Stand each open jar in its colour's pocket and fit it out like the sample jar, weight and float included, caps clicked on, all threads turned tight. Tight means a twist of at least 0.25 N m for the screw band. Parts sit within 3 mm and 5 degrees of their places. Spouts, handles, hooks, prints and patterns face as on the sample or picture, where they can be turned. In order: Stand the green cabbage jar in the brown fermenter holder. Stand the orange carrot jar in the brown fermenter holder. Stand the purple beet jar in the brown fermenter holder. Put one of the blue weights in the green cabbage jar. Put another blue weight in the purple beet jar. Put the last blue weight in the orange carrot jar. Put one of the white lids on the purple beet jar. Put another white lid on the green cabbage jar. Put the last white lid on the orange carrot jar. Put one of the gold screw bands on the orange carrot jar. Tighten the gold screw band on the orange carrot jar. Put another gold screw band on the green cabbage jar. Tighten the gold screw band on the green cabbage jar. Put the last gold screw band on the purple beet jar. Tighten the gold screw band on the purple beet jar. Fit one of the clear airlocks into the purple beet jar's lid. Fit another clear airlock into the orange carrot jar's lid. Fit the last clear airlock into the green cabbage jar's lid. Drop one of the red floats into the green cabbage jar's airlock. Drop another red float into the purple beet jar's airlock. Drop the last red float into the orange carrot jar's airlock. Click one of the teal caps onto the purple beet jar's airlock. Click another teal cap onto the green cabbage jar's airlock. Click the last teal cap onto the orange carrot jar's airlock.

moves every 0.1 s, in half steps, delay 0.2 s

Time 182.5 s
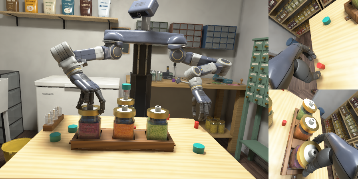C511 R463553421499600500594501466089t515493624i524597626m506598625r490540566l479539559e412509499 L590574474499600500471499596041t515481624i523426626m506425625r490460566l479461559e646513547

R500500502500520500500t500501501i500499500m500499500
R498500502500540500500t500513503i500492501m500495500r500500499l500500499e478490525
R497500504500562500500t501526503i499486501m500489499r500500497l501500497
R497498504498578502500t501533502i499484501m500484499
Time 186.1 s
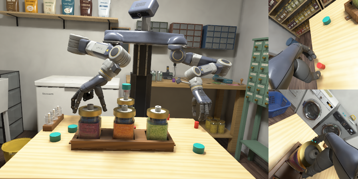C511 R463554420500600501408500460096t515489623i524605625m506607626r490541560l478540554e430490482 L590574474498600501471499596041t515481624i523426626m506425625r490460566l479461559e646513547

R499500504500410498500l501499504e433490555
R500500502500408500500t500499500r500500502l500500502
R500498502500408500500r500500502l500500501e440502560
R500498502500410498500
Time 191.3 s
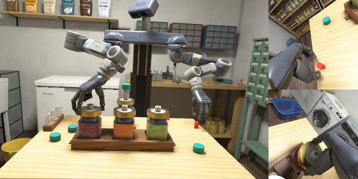C511 R463554420500600501411500454086t511495624i526596627m508597625r490543555l478541551e429487483 L590574474499600501471499596041t515481624i523426626m506425625r490460566l479461559e646513547

Rt503493499i499506498m499508500r500499502l500499501
Rt503494499i499507498r500498506l501498505
Ri499506498r500499504l501499504
Rt501499500i499504499r500499507l501499506
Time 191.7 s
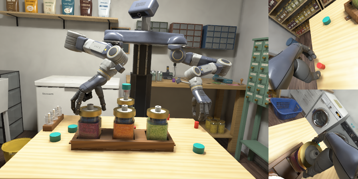C511 R464554420500600501411500455096t514489623i525602625m507605625r490541558l478540552e430487483 L590574474499600501471499596041t515481624i523426626m506425625r490460566l479461559e646513547

hold
Rr500499504l500499504
Rt501500500l500500502
hold
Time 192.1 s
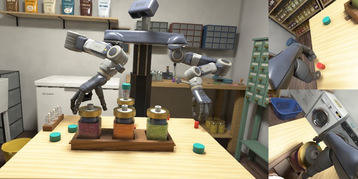C511 R464554420500600500411500455096t514488623i524606624m507606625r490540565l478539559e430487483 L590574474499600501471499596041t515481624i523426626m506425625r490460566l479461559e646513547

hold
Rt500503501i500498501m499499500
R497498504t500507501i500491501m499494500
R497496508i500492501
Rt500506500i500495500m500494500
Rt500505500i500496500m500494500
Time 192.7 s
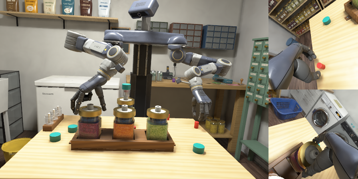C511 R463554421500600500411500455089t515495624i524598625m506600625r490540566l478539560e429487483 L590574474499600501471499596041t515481624i523426626m506425625r490460566l479461559e646513547

Rt500506500i500495500m500494500
Rt500501500i500500501m500495500
Rt500508501i500497500m500497500
Rt500520501i499491501m500492500r500501498l501500498
Rt501531500i499485501m500487500r500500497
R498498502t501533499i499484501m500485499l501500497
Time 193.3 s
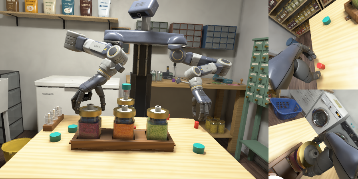C511 R463554421500600500411500455084t515497624i524596625m506596625r490540566l478539560e429487484 L590574474499600501471499596041t515481624i523426626m506425625r490460566l479461559e646513547

R498494502t502533499i499483501m500484499r500500497
R498488502r500500497l501500497
R498488502498496500500r500500497
R498490502498492500500r500500497l500500498
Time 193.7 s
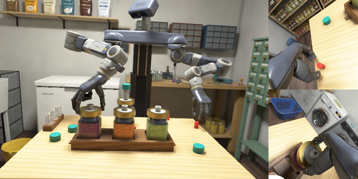C511 R463554421500600501411501455081t515499624i524595625m506596625r491540562l479539556e429487484 L590574474499600501471499596041t515481624i523426626m506425625r490460566l479461559e646513547

R500492502r499500497l500500498
R500496502
R500500502r500501498l500501498
R499502504
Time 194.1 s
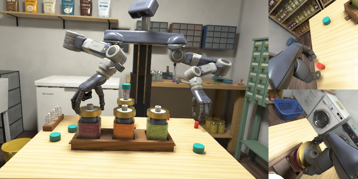C511 R463553421501600500412501452081t515499624i524595625m506595625r490540558l479539553e428487484 L590574474499600501471499596041t515481624i523426626m506425625r490460566l479461559e646513547

R499504504
Rr499502499l500501499
hold
hold
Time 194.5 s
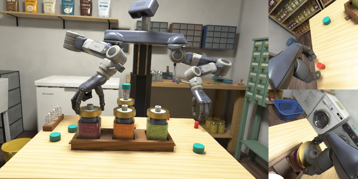C511 R463554421500600500412500452083t515498624i524596626m506596625r490542556l478541551e428487484 L590574474499600501471499596041t515481624i523426626m506425625r490460566l479461559e646513547

R500500502t501517501i499492501m500492500
Rt501500500i500500501m500499500r501499500
Rt500499500i500502500m500501500
R499498504t500498500i500502500m500503500
R499496504t500497500i500503500m500504500
R500490502t500493499i500507499m500508500r500499502l500499502
R500474502t500492499i500507499m500508500r499499504l500499503
R500464502r499499507l501498504
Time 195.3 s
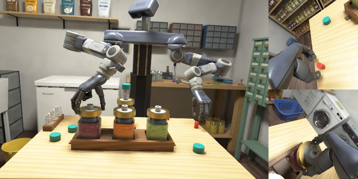C511 R463553421500600500412500452093t515493624i525601625m506601625r491541557l478541551e428487484 L590574474499600501471499596041t515481624i523426626m506425625r490460566l479461559e646513547

R498474502i499501500l501499505
hold
Rr500500502l500500503
R500500502r500500502
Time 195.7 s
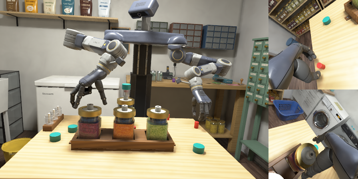C511 R463548421500600500412500452096t516487623i524605625m506607625r490540563l479539557e428485485 L590574474499600500471499596041t515481624i523426626m506425625r490460566l479461559e646513547

Rl500500502
R499498504
Rr500500501
hold
Rt499507501i500496501m500497500
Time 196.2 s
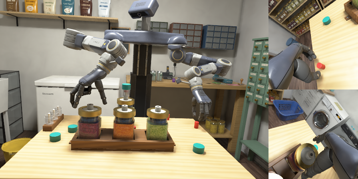C511 R463548421500600500412500452096t516487623i524605624m506607625r490540565l479539560e428485485 L590574474499600501471499596041t515481624i523426626m506425625r490460566l479461559e646513547

R482496509t499516501i500487501m500489500e488488510
R460490522500498500500t500516501i500486501m500487500
R436494537500496500500t500512500i500489499m501488500
R416502546i500497499m501490500
